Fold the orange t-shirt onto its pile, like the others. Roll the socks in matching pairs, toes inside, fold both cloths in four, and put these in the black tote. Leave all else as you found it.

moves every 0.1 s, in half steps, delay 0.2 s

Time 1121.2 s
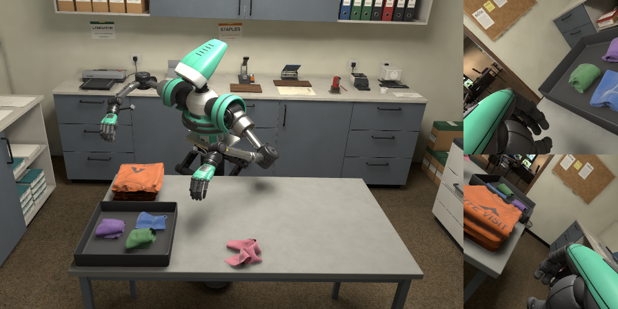C526 R346714730499595469498469405026t515526625i521568625m504568625r487568622l472570610e366667849 L470716597489596474540529587010t515466624i521441625m504441625r487440622l472438609e547709680

L587502477496486500500t501494498i500502499m500502499
L587504477496486500500t500501500i500499501m500499500
L587504477496486500500i500499501m500499501l500501500
L585502478496486500500m500499501
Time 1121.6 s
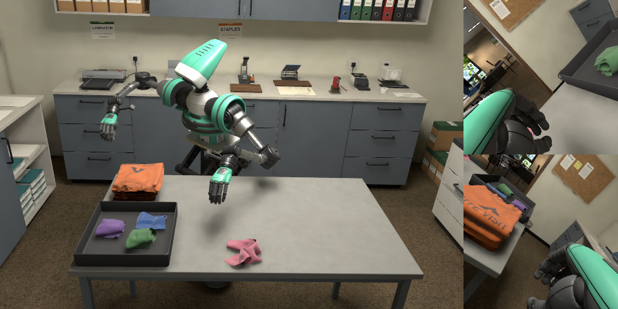C526 R346714730499595469498469405026t515526625i521568625m504568625r487568622l472570610e366667849 L491717591491595469530532590003t516461623i521443624m504443625r487441622l472438609e550715689

L586502480496486500500t500501501
L587502477497486502500
L583504479497486502500
L565502484496490500500
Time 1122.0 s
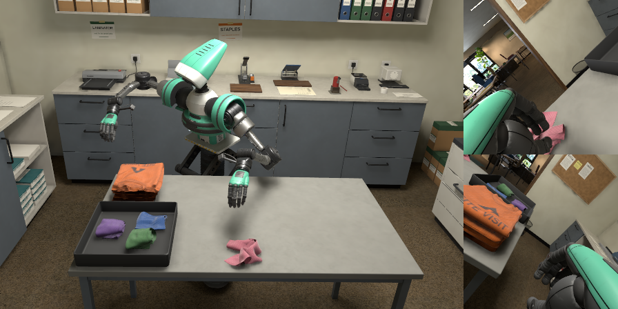C526 R346714730499595469498469405026t515526625i521568625m504568625r487568622l472570610e366667849 L509718586493594466520535592009t515465625i521441626m504441626r487441622l472439609e551718694

L545502489497492499500
L524500493
hold
hold
